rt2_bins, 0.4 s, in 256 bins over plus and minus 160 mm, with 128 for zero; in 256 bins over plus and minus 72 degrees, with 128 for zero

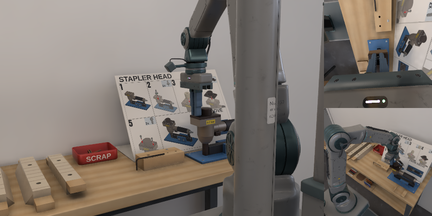R 468 -130 156, -1 0 -100, 100 0 -1, 7. Camera -392 457 355, 87 -47 -18, -48 -88 -3

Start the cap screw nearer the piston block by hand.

0 128 128 127 128 128 128 212
